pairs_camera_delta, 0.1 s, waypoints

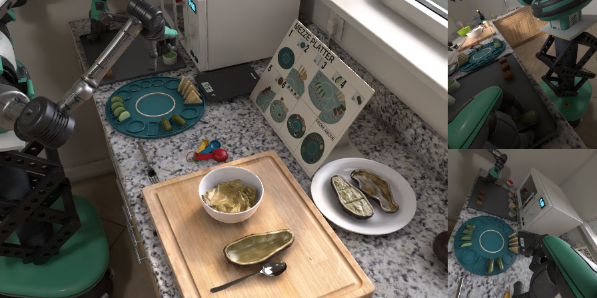R -177 -228 1264, 0 74 67, 12 -67 74, 29, tips 16 16 107, 16 78 108, 6 43 75, -10 41 66, -21 39 59. L -520 -455 1911, -26 78 57, -33 -63 70, 21, tips 15 -22 124, 15 -72 125, 6 -43 74, -10 -40 66, -21 -39 60. Base. Camera 973, 0 -74 -67

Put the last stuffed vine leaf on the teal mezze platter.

R: position x=+0 y=+0 z=-1 grip=-1 thumb thumb_x=+0 thumb_y=+1 thumb_z=+0 middle middle_x=+0 middle_y=+0 middle_z=+0 ring ring_x=+0 ring_y=+0 ring_z=-1 little little_x=+0 little_y=+0 little_z=+0 | L: position x=+0 y=+0 z=+0 rotation rx=+0.0 ry=+0.0 rz=-0.1 grip=-6 thumb thumb_x=+0 thumb_y=-4 thumb_z=+0 index index_x=+0 index_y=+5 index_z=+0 middle middle_x=+0 middle_y=+0 middle_z=+0 ring ring_x=+0 ring_y=+0 ring_z=-1 little little_x=+0 little_y=+0 little_z=-1 | base forward=+0 left=+0 turn_left=+0.0
